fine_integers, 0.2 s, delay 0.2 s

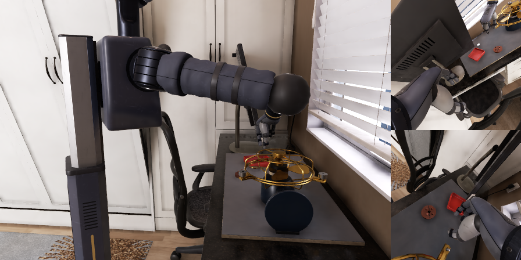R 537 -116 153, -1 0 -100, 33 94 0, 21, tips 15 22 125, 15 72 126, 6 43 74, -10 40 66, -22 39 59. L 410 321 325, 0 0 -100, -87 49 0, 56, tips 15 -11 125, 24 -82 125, 6 -82 125, -10 -40 66, -22 -39 59. Base. Camera -117 -932 454, 41 89 -23, 91 -42 -2
53724,-11618,15265,-5320,-30889,17,2090,1471,2182,12469,1527,7242,12552,648,4302,7430,-986,4038,6621,-2154,3916,5908,41000,32146,32542,15783,-27120,-36,5629,1469,-1080,12475,2392,-8195,12550,603,-8223,12535,-970,-4015,6574,-2172,-3928,5925,0,0,0

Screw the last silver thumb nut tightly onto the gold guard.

61828,-9771,9305,-5344,-30956,-28,2069,1415,2183,12469,1516,7213,12552,644,4320,7370,-983,3997,6592,-2123,3914,5822,40985,32095,32550,15781,-27121,-28,5636,1480,-1043,12473,2395,-8185,12551,602,-8208,12532,-973,-4008,6574,-2143,-3924,5901,7,-1,3
